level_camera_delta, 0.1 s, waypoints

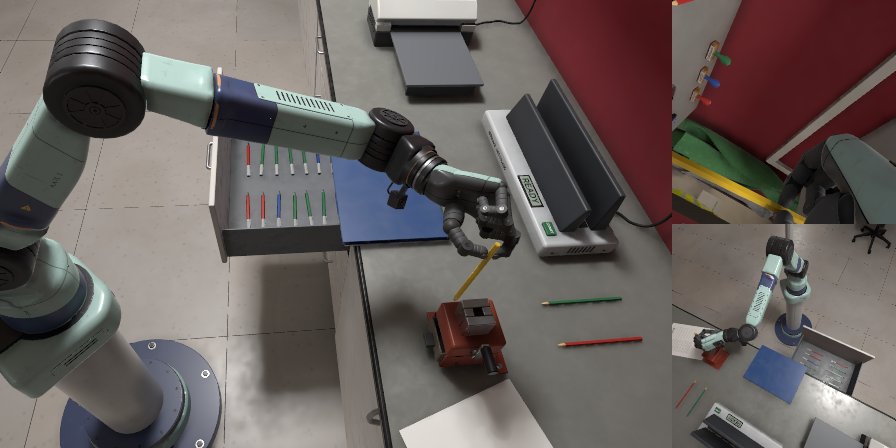R 238 500 320, 10 2 -99, 99 -5 10, 0, tips 17 36 106, 19 54 108, 6 45 64, -10 42 57, -22 41 52. Camera 1044, 6 81 59, 100 -7 0

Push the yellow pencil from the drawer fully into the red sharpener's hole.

R515500491500500495501t500504498i501497498m500499501r500500500l501499500
